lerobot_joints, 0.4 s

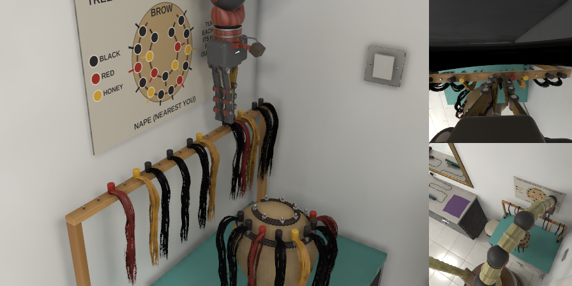R joints 1 44 25 63 0 49 -11, 755 -15 1089, 0 0 -100, 16 -99 0, 12. Torso joints 477. Base. Camera 15 746 1543, 64 -62 -45, -70 -72 0
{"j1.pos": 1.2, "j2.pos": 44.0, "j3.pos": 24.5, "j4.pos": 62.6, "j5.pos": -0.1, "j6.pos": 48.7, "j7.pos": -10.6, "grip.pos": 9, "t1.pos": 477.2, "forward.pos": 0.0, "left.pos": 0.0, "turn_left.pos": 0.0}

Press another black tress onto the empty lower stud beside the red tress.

{"j1.pos": 1.7, "j2.pos": 35.4, "j3.pos": 28.6, "j4.pos": 71.8, "j5.pos": -0.2, "j6.pos": 43.9, "j7.pos": -13.9, "grip.pos": 0, "t1.pos": 477.2, "forward.pos": 0.0, "left.pos": 0.0, "turn_left.pos": 0.0}
